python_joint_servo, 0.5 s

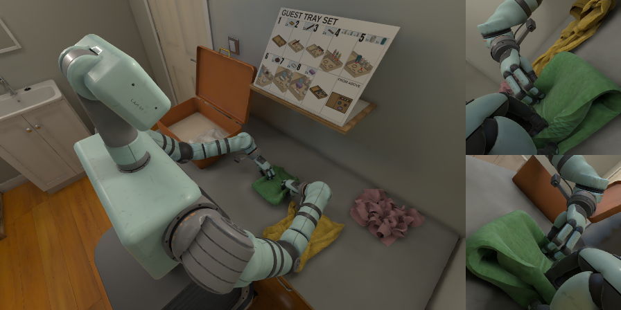R joints 29 12 -11 66 92 -87 -52, 480 -90 15, 3 24 -97, 13 96 24, 8, tips 14 34 100, 17 52 103, 4 57 103. L joints 33 12 -24 65 91 -74 -49, 480 29 14, 3 -24 -97, -14 96 -24, 7, tips 14 -35 100, 18 -52 103, 3 -57 103. Torso joints 328. Base. Camera -16 -378 836, 42 55 -72, 75 -66 -7
right.servo_j([0.506, 0.212, -0.186, 1.157, 1.603, -1.526, -0.900])
right.gripper.move(0.008)
right.move_thumb(0.014, 0.034, 0.100)
right.move_index(0.017, 0.052, 0.103)
right.move_middle(0.004, 0.057, 0.103)
left.servo_j([0.574, 0.215, -0.416, 1.128, 1.594, -1.300, -0.862])
left.gripper.move(0.007)
left.move_thumb(0.014, -0.035, 0.100)
left.move_index(0.018, -0.052, 0.103)
left.move_middle(0.003, -0.057, 0.103)
torso.move(0.328)
base.move(0.000, 0.000, 0.000)

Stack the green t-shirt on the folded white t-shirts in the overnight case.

right.servo_j([0.506, 0.205, -0.188, 1.153, 1.596, -1.519, -0.902])
right.gripper.move(0.000)
right.move_thumb(0.017, 0.060, 0.086)
right.move_index(0.017, 0.030, 0.094)
right.move_middle(0.004, 0.041, 0.099)
left.servo_j([0.576, 0.205, -0.419, 1.119, 1.585, -1.291, -0.867])
left.gripper.move(0.000)
left.move_thumb(0.018, -0.060, 0.087)
left.move_index(0.017, -0.029, 0.094)
left.move_middle(0.004, -0.043, 0.100)
